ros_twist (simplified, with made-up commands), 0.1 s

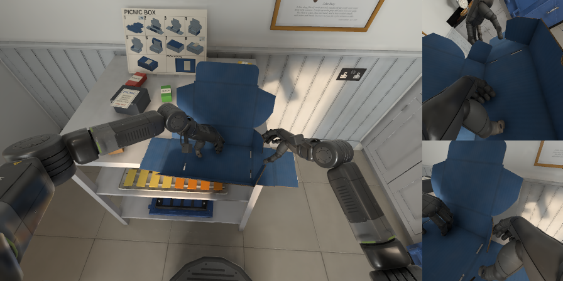R 485 -164 917, 5 56 -82, 100 5 9, 70, tips 15 5 124, 20 89 125, 4 89 125, -12 90 122, -27 89 109. L 493 31 877, 1 0 -100, -34 94 0, 51, tips 15 -14 125, 21 -79 125, 4 -80 125, -13 -80 122, -27 -82 109. Base. Head 3 51. Camera 65 2 1475, 63 3 -78, 5 -100 0

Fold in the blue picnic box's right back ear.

right_twist: {linear: {x: 0.033, y: 0.143, z: -0.036}, angular: {x: 0.02, y: 0.04, z: -0.69}}
right_gripper: {position: 0.070}
right_thumb: {thumb_x: 0.000, thumb_y: 0.000, thumb_z: 0.000}
right_index: {index_x: 0.000, index_y: 0.000, index_z: 0.000}
right_middle: {middle_x: 0.000, middle_y: 0.000, middle_z: 0.000}
right_ring: {ring_x: 0.000, ring_y: 0.000, ring_z: 0.000}
right_little: {little_x: 0.000, little_y: 0.000, little_z: 0.000}
left_twist: {linear: {x: 0.000, y: 0.000, z: 0.000}, angular: {x: 0.00, y: 0.00, z: 0.00}}
left_gripper: {position: 0.036}
left_thumb: {thumb_x: 0.000, thumb_y: 0.000, thumb_z: 0.000}
left_index: {index_x: 0.000, index_y: 0.000, index_z: 0.000}
left_middle: {middle_x: 0.000, middle_y: 0.000, middle_z: 0.000}
left_ring: {ring_x: 0.000, ring_y: 0.000, ring_z: 0.000}
left_little: {little_x: 0.000, little_y: 0.000, little_z: 0.000}
cmd_vel: {linear: {x: 0.000, y: 0.000}, angular: {z: 0.00}}
head: {pan: 0.00, tilt: 0.00}
